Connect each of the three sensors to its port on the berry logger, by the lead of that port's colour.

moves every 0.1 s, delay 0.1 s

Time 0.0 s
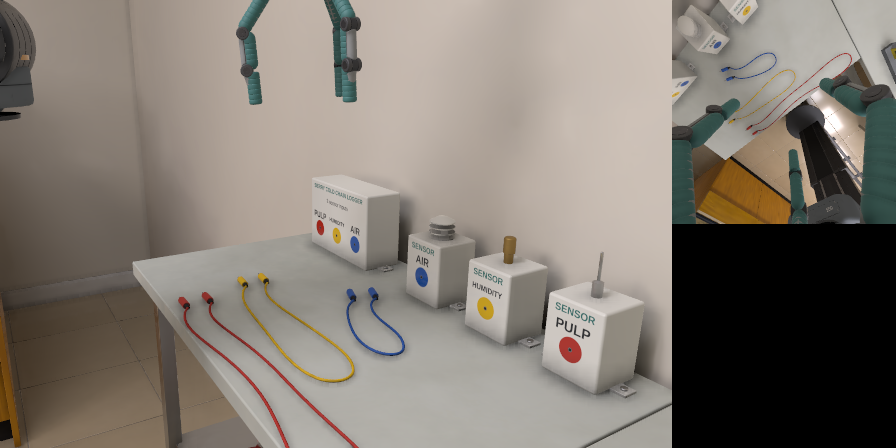C516 R496514432506600499558496418128e434433420

hold
B505500500
B518500500
B534500500
B543500500
B541500500
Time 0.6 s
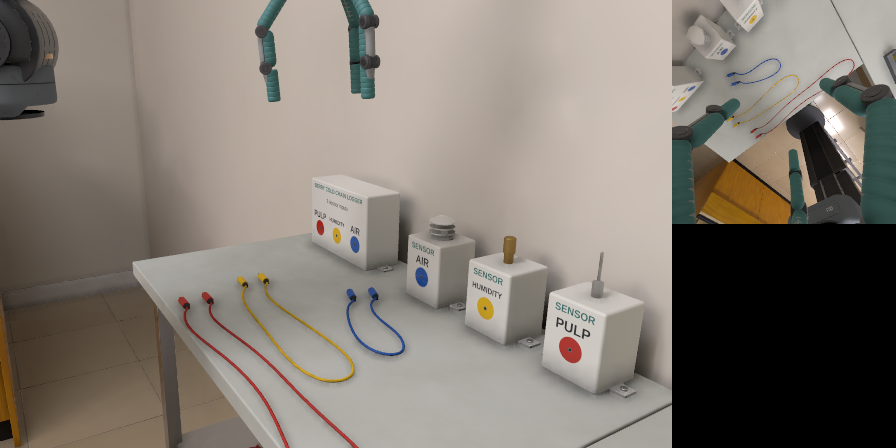C516 R509515440506600499558496418128e445432426

B529500499
B512500499
hold
hold
hold
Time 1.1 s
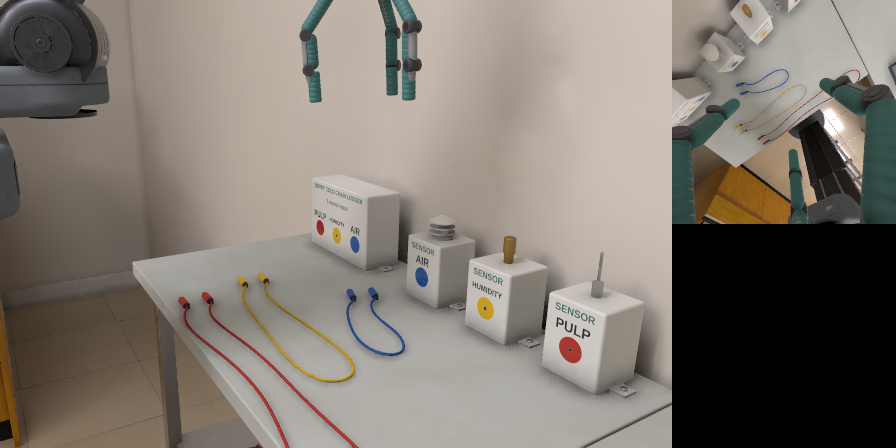C516 R512514442506600499557496418128e452433430

hold
hold
hold
hold
R502507506502498500460
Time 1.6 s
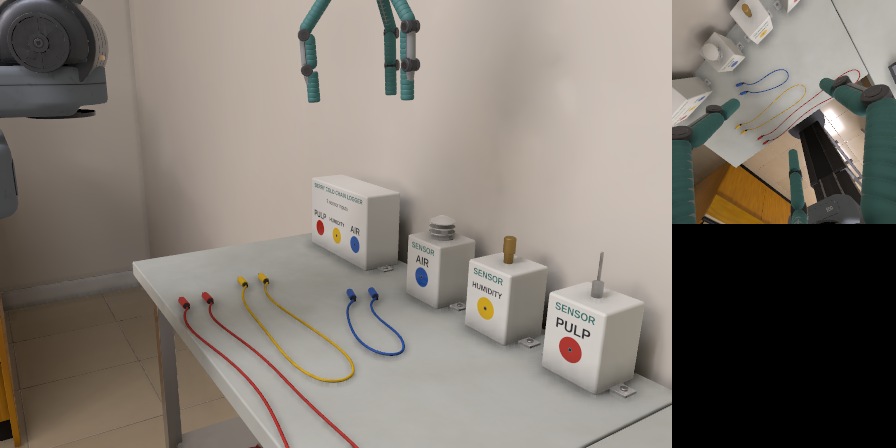C516 R513514443506600500558496418128e451433430

R504516512505496500460
R506526517508493500460
R507534519510490499460
R507539519512489499460
R507541518513489499460
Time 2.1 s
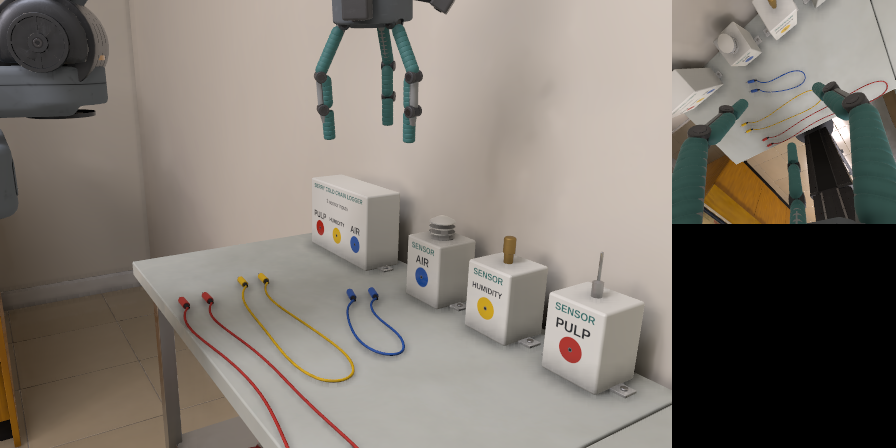C516 R516532453504598518570510430095e458436430

R507542517513488498460
R507542516513488498460
R506543516513489499460
R506544516513489499460
R506544516513488498460
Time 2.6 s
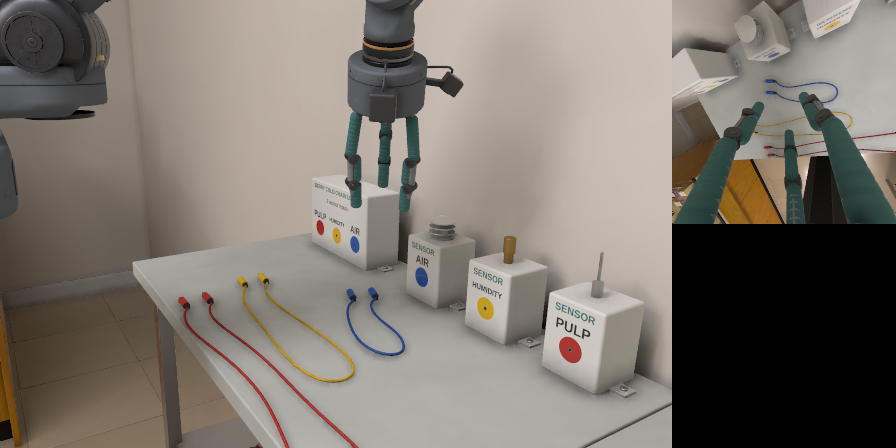C516 R519556462498592540584524451050e474448426

R506544515513488498468
R506544516513489498500
R505545516512490498500
R504543516511490498500
R503540516510491498500
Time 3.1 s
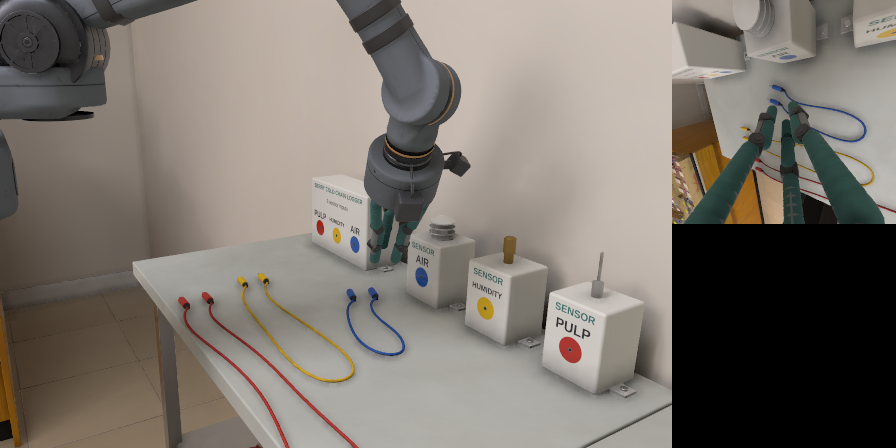C516 R521578469489582556591530473023e491472423

R501532514507494499500
R500524512504497499500
R500514508
R500506504
hold
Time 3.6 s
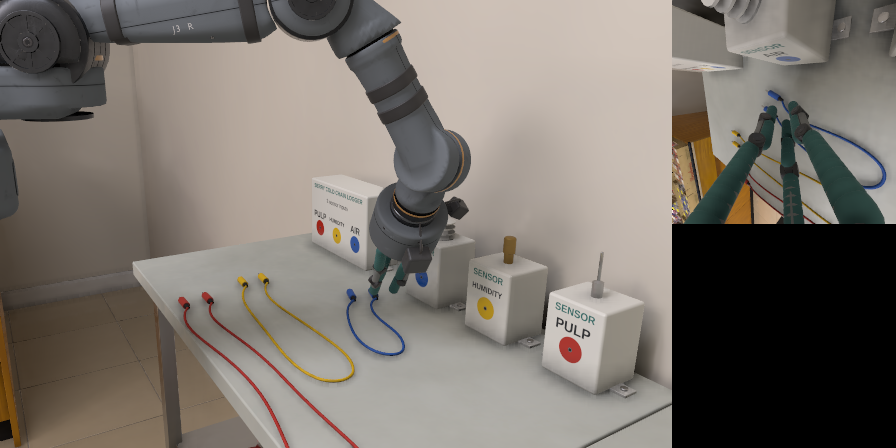C516 R521589475486578561593531481023e495486424

hold
hold
hold
hold
R499502507501500500496
R498503514
